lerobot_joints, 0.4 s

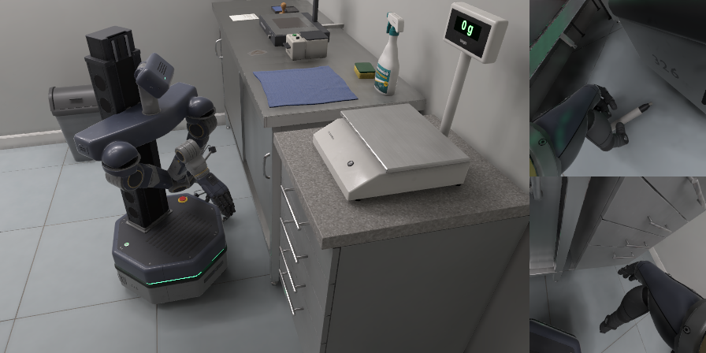R joints -89 56 47 127 -68 -107 -12, 349 -32 562, 0 0 -100, 100 0 0, 96, tips 15 -12 123, 21 106 124, 4 106 125, -13 107 122, -28 104 102. L joints 13 -20 82 48 62 -71 -136, 8 364 34, 0 0 -100, -100 7 0, 16, tips 17 -25 106, 17 -69 108, 6 -44 74, -10 -40 66, -21 -39 60. Torso joints 89. Camera 1133 -931 1558, -44 68 -59, 84 54 -1
{"right_j1.pos": -88.7, "right_j2.pos": 55.9, "right_j3.pos": 46.6, "right_j4.pos": 126.8, "right_j5.pos": -67.9, "right_j6.pos": -106.6, "right_j7.pos": -12.1, "right_grip.pos": 100, "right_thumb_x.pos": 14.9, "right_thumb_y.pos": -12.0, "right_thumb_z.pos": 123.1, "right_index_x.pos": 21.1, "right_index_y.pos": 105.6, "right_index_z.pos": 124.2, "right_middle_x.pos": 3.9, "right_middle_y.pos": 106.3, "right_middle_z.pos": 125.3, "right_ring_x.pos": -12.6, "right_ring_y.pos": 106.7, "right_ring_z.pos": 121.6, "right_little_x.pos": -28.2, "right_little_y.pos": 104.3, "right_little_z.pos": 102.2, "left_j1.pos": 13.0, "left_j2.pos": -20.3, "left_j3.pos": 82.0, "left_j4.pos": 47.6, "left_j5.pos": 62.1, "left_j6.pos": -70.9, "left_j7.pos": -135.8, "left_grip.pos": 17, "left_thumb_x.pos": 17.3, "left_thumb_y.pos": -25.3, "left_thumb_z.pos": 106.4, "left_index_x.pos": 17.3, "left_index_y.pos": -68.8, "left_index_z.pos": 107.8, "left_middle_x.pos": 6.2, "left_middle_y.pos": -43.6, "left_middle_z.pos": 74.2, "left_ring_x.pos": -9.8, "left_ring_y.pos": -40.1, "left_ring_z.pos": 66.3, "left_little_x.pos": -21.4, "left_little_y.pos": -39.1, "left_little_z.pos": 59.6, "t1.pos": 88.7}

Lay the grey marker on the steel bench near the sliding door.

{"right_j1.pos": -88.7, "right_j2.pos": 55.9, "right_j3.pos": 46.6, "right_j4.pos": 126.8, "right_j5.pos": -67.9, "right_j6.pos": -106.6, "right_j7.pos": -12.1, "right_grip.pos": 100, "right_thumb_x.pos": 14.9, "right_thumb_y.pos": -12.0, "right_thumb_z.pos": 123.1, "right_index_x.pos": 21.1, "right_index_y.pos": 105.6, "right_index_z.pos": 124.2, "right_middle_x.pos": 3.9, "right_middle_y.pos": 106.3, "right_middle_z.pos": 125.3, "right_ring_x.pos": -12.6, "right_ring_y.pos": 106.7, "right_ring_z.pos": 121.6, "right_little_x.pos": -28.2, "right_little_y.pos": 104.3, "right_little_z.pos": 102.2, "left_j1.pos": 11.6, "left_j2.pos": -20.2, "left_j3.pos": 82.8, "left_j4.pos": 46.8, "left_j5.pos": 62.5, "left_j6.pos": -70.4, "left_j7.pos": -135.9, "left_grip.pos": 17, "left_thumb_x.pos": 17.3, "left_thumb_y.pos": -25.2, "left_thumb_z.pos": 106.4, "left_index_x.pos": 17.1, "left_index_y.pos": -69.2, "left_index_z.pos": 107.6, "left_middle_x.pos": 6.4, "left_middle_y.pos": -43.6, "left_middle_z.pos": 74.8, "left_ring_x.pos": -9.9, "left_ring_y.pos": -39.9, "left_ring_z.pos": 66.6, "left_little_x.pos": -21.1, "left_little_y.pos": -39.1, "left_little_z.pos": 60.4, "t1.pos": 88.7}
